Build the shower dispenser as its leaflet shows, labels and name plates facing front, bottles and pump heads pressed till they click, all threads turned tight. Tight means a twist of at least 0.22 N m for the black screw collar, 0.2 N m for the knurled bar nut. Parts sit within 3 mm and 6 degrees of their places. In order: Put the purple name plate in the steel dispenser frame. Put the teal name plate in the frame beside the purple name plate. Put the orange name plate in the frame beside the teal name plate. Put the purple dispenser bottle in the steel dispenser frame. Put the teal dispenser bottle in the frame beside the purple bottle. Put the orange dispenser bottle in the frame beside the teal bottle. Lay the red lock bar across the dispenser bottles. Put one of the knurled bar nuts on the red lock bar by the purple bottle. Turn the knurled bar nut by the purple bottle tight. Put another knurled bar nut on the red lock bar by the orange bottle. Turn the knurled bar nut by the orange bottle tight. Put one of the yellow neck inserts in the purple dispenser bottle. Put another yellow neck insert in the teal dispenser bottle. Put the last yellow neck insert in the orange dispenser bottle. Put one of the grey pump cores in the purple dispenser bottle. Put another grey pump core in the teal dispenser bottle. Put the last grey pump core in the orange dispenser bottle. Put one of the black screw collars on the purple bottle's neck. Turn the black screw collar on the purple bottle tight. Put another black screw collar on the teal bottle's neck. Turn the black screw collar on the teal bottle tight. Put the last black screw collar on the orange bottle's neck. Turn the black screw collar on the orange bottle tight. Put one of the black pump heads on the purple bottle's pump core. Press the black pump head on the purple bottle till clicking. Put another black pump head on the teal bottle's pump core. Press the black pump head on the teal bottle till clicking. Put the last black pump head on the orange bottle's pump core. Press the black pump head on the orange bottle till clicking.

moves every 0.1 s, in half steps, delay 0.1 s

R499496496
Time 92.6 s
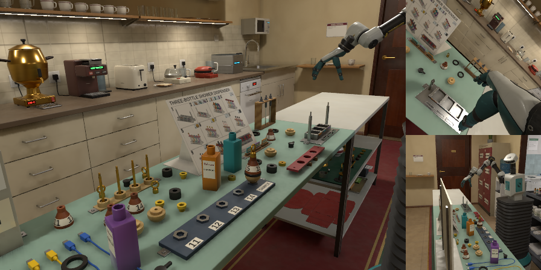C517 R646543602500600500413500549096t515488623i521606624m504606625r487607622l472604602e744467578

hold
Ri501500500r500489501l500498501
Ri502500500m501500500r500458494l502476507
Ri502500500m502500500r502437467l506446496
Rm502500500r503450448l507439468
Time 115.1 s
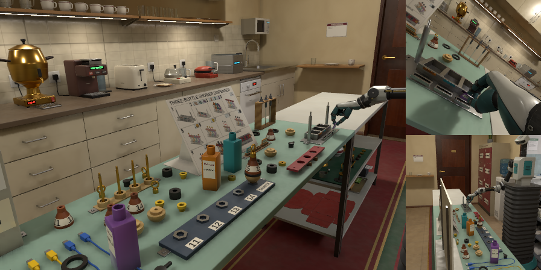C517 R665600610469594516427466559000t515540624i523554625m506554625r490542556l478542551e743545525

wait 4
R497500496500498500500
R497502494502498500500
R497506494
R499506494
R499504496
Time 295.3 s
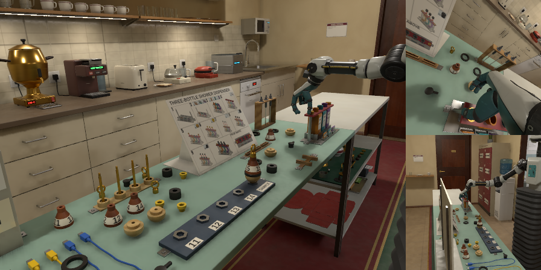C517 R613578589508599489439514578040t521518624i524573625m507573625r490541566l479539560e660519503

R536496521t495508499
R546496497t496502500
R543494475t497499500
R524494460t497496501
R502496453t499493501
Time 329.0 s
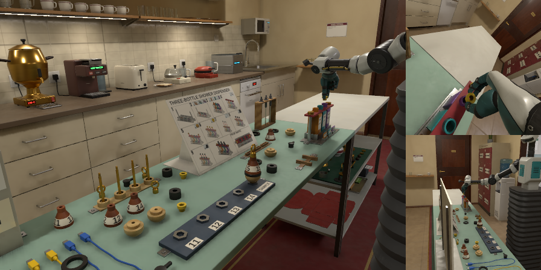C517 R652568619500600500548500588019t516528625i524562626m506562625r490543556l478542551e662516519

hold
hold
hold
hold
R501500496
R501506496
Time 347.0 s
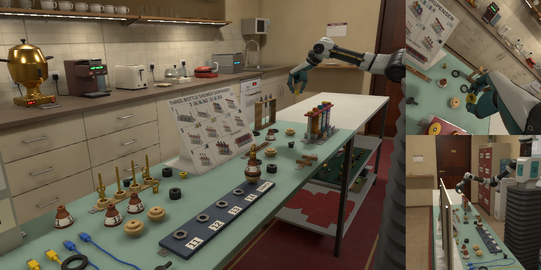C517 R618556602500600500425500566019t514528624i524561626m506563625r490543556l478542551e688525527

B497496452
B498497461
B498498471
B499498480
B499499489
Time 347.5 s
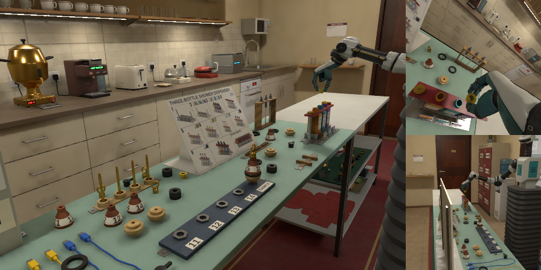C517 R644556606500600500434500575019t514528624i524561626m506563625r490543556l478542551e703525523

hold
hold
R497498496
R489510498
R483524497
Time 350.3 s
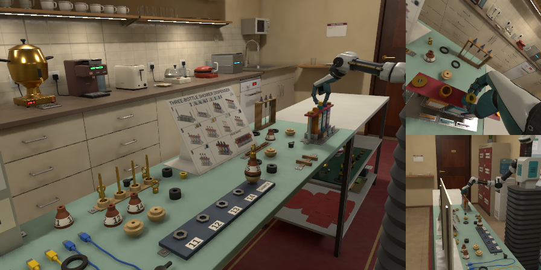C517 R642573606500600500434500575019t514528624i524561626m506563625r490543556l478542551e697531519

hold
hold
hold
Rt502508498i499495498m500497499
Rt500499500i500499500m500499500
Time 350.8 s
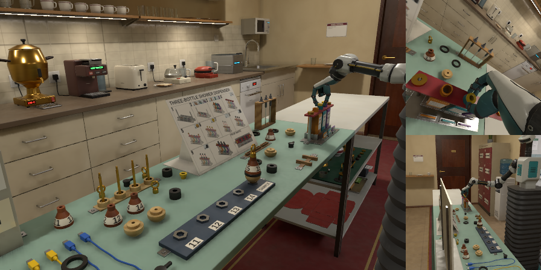C517 R642574606500600500434500575019t514528624i524562626m506563625r490543556l478542551e697531519

Rt500498500i500502500m500502500
Rt500496500i500504500m500504500
Rt500491500i500514500m500511500r500499502l500499501
Rt501492500i499513499r500500504l501497503
Rt501496500i499508499m500506500r500499504l501498505
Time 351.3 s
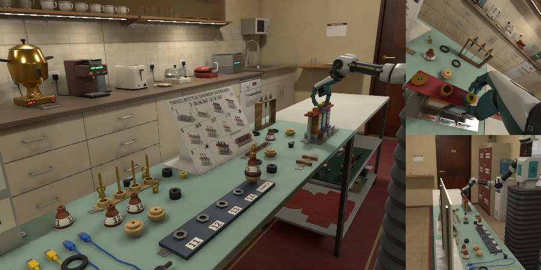C517 R642574606500600500434500575039t514519625i524574626m506573625r490543558l478540552e697531519

Rt501500500i500501500r500497504
Ri500499500r500497504l500500502
Rr500499504l500500502
R499486496r500501503
R499468496r500500502l500500502
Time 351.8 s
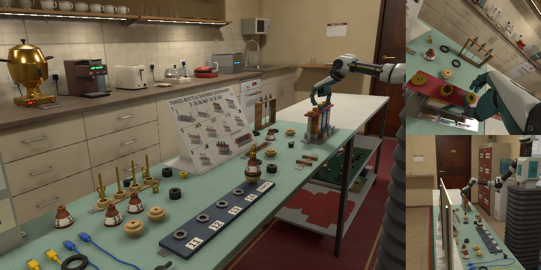C517 R642574606500600500434500575040t515519624i524574625m506574625r490540564l479539557e697531519

R502448489r500500502l500500502
R506436477
R510442464l501500501
R511456456
R508474462
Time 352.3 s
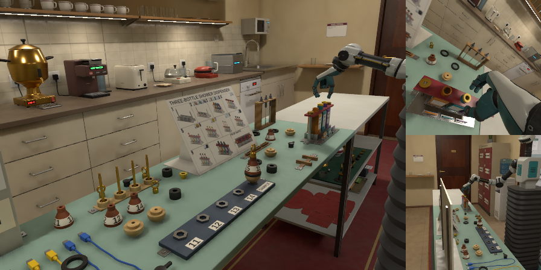C517 R644561599500600501434500575040t515519624i524574625m506574625r490540566l479539559e706529519

R503488479
hold
R500498498
hold
hold
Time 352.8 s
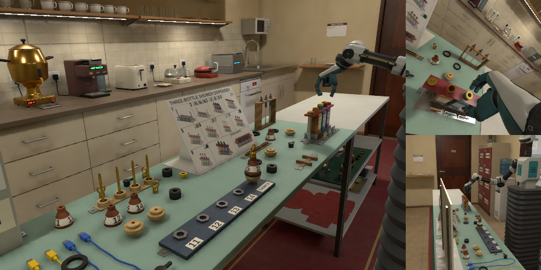C517 R644561598500600500434500575040t515519624i524574625m506574625r490540566l479539559e709529519

B500500504
B501499512
B502499522
B503498532
B504498542
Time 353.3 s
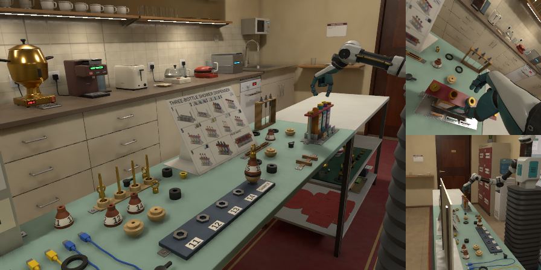C517 R634561597500600500430500571040t515519624i524574625m506574625r490540566l479539559e703529522

B504498549
B505498557
R497496496 B505497564
B506497570
B506497575
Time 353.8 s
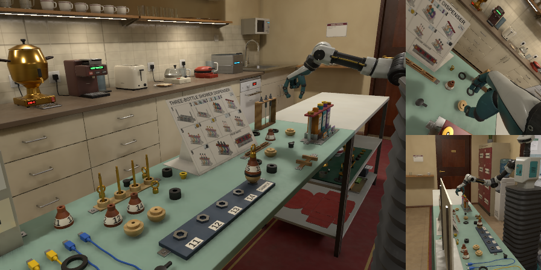C517 R596561589500600500416500554040t515519624i524574625m506574625r490540566l479539559e680529531

B507496578
B507496582
B507496584
B507496585
B508496586
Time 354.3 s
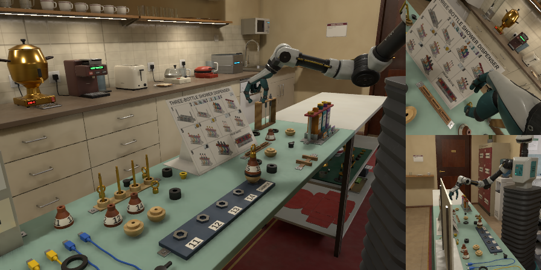C517 R549561566500600500404500528040t515519624i524574625m506574625r490540566l479539559e647529534

B508497584
B507497582
B506497577
B506497573
B506497567
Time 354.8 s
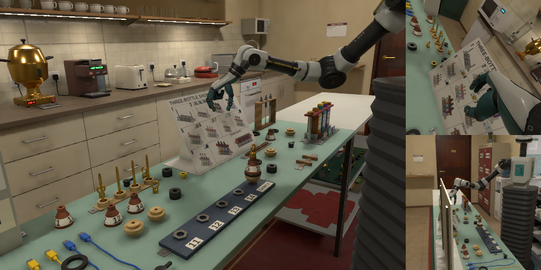C517 R511561531500600500400500499040t515519624i524574625m506574625r490540566l479539559e614529528

B505497560
B505497553
B504498545
B503498536
B502499527
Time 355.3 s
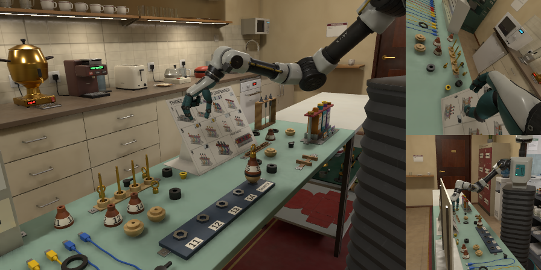C517 R493561504500600500402500481040t515519624i524574625m506574625r490540566l479539559e595529520

B501499518
hold
hold
hold
hold
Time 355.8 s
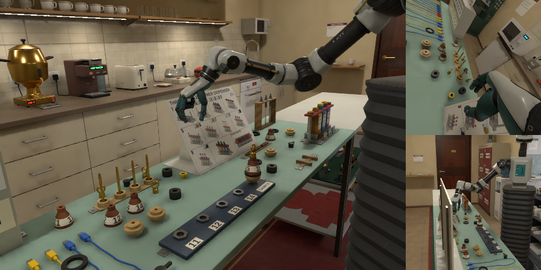C517 R491561499500600500402500478040t515519624i524574625m506574625r490540566l479539559e592529518

hold
R495514495502500500500t500501500
R486534490504500499500t500505499i500498499m500498499r500500499
R477556483506502501500t500501500i501500500m500499500r500499500
R470568479508502501500t500505499i500498500m500498499r500500499
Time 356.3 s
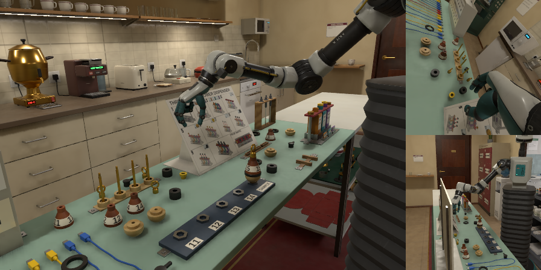C517 R488567498500600502402501478036t515522624i524573625m506573625r490540566l479539559e590532512

R468586477510502500500t500508499i500496500m500496499r500500497l500500498
R466592477512502500500t500499500i500499500m500500501r500501500l500500501
R472596478512502500500m500501501r500500501l500500501
R479592481512502502500
R488582490511502502500
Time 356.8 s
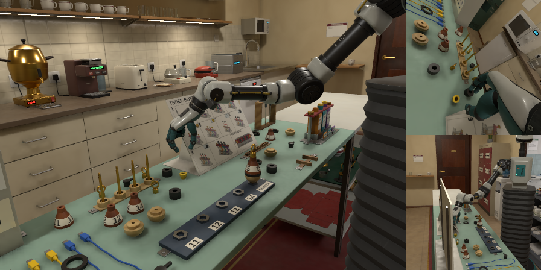C517 R481590493501599511402503480036t515522624i524572625m506573625r490540566l479539559e583535492

R495568495508500501500
R500550500506500501500
R504536497
R504516499
hold
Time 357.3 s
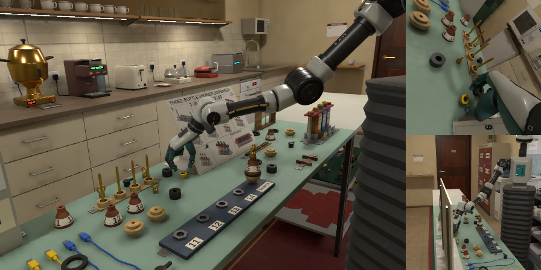C517 R480603492501599515402504480036t515521624i524572625m506573625r490540566l479539559e580534485

R502496500
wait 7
R502496498
hold
hold
hold
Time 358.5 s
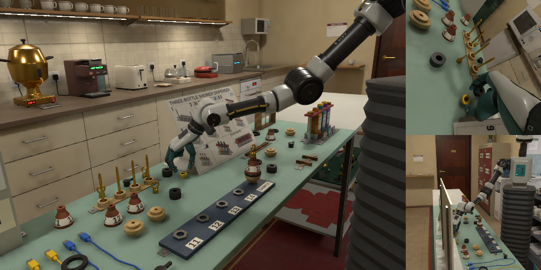C517 R480603492501599515402504480036t515521624i524572625m506573625r490540566l479539559e580534485

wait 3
R506510499
R506524501
R506528499
R502520500
R502510500
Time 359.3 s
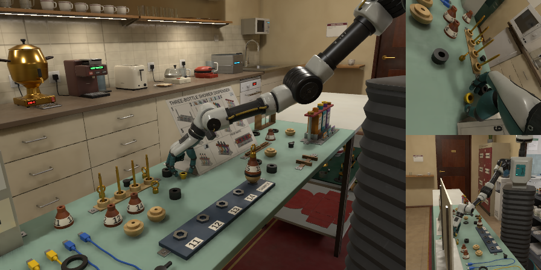C517 R480609493501599515402504480036t515521624i524572625m506573625r490540566l479539559e578533483

hold
hold
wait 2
Rt500505500i500496500m500495500
hold
Ri500496500m500495500
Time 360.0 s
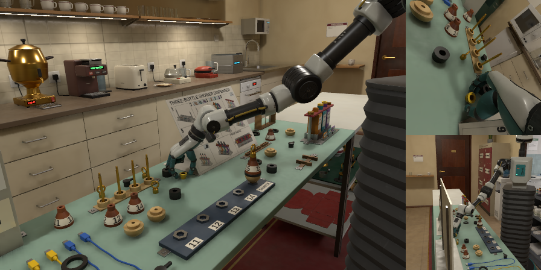C517 R480609493501599515402504480032t515523624i524570625m506570625r490540566l479539559e578532483

Rt500503500i500496500m500495500
Rt500503500i500496500m500495500
Rt500503500i500496500m500495500
Rt500504500i500496500m500495500
Rt500499500i500496500m500500499
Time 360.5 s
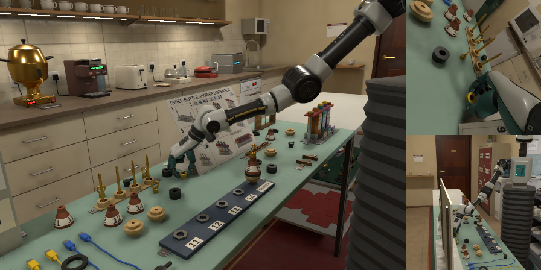C517 R480609493501599515402504480022t515527624i524565625m506564626r490540566l479539559e578532483

Rt500501500i499500500m500498499
Rt500508498i499499499m500496498r500500499l500500499
Rt501514497i499497499m500494498r500500497l500500497
Rt501511497l501500497
R504492497i499495499r500500497
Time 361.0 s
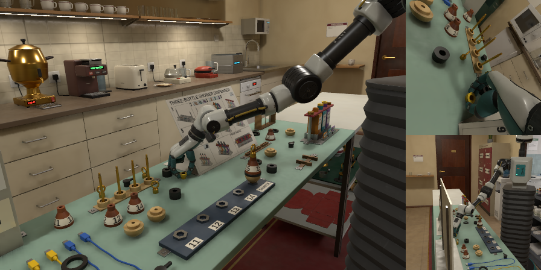C517 R480609493501599515402504480020t515529624i524564625m506563625r490540564l479539558e578532483

R504474497m500494498r500500497l501501498
R504452499t500510498l501500498
R504424499500498500500r500500497l500500498
R507404493500494500500l500500498
R516396475500486500500t500512497r500501497l500500498
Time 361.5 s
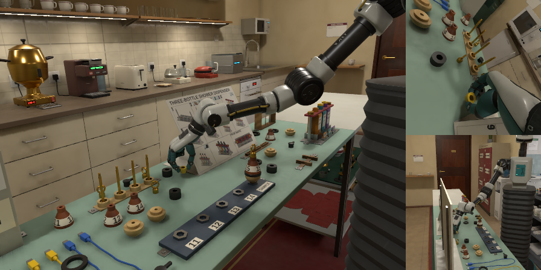C517 R480599492500599515402504480020t515528624i523563625m507563625r490540560l479539554e583536488

R525396457500480500500t501513496i500494498m499493497l500501498
R538410433500478500500t501514496
R547428417500476498500i499494498r499501498l500501499
R554442406500476498500l500501499
R555444402500474498500r499501499
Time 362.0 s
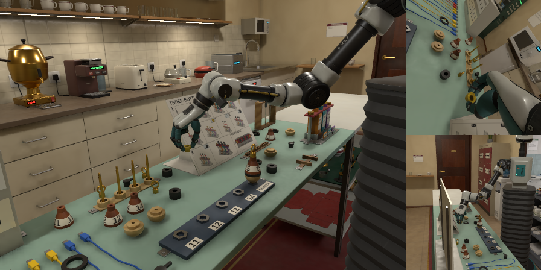C517 R488577479497599515407503463019t515529624i524563625m506562625r490541557l479541552e590541490

R555448404500474498500
R555448402500474498500r500502499
R553450402500474498500
R551450405500476498500
R548452411500478500500
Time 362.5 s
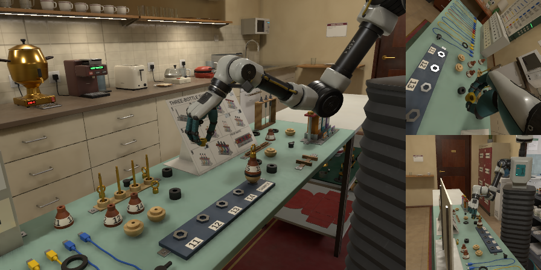C517 R501565455494599515417504444019t515529624i524563625m506562625r490543556l478541551e595545476

R546456420498482500500
R538462435500486498500
R528470451500490498500
R516482471500494500500
hold
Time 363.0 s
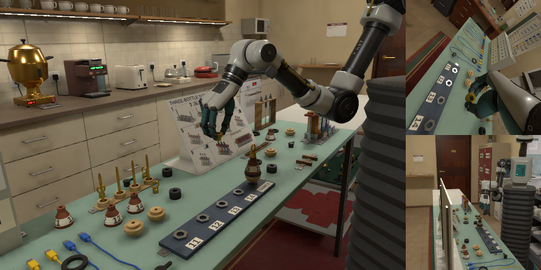C517 R510556438493599514425504434019t515529624i524563625m506562625r490543556l478541551e598545462

hold
hold
hold
hold
R504498497
hold
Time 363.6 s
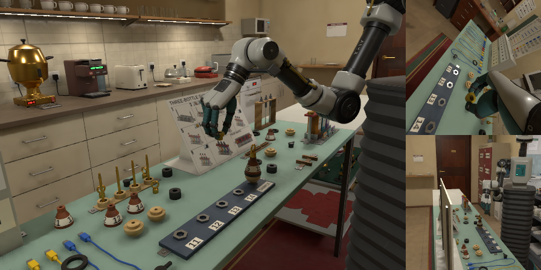C517 R510556438493599513425504434019t515529624i524563625m506562625r490543556l478541551e598545462

R504498497
hold
hold
B499500500
B497498500
B494496500
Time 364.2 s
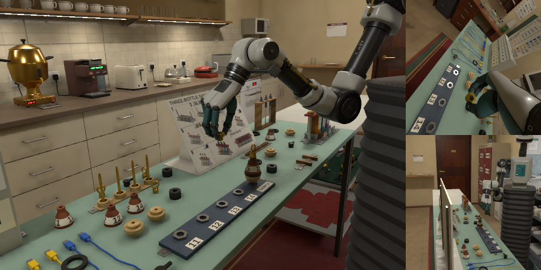C517 R511557438493599514425504434019t515529624i524563625m506562625r490543556l478541551e598546462

B491494500
B487492500
Rt500513496m500493498 B483490500
B480488500
B477486500
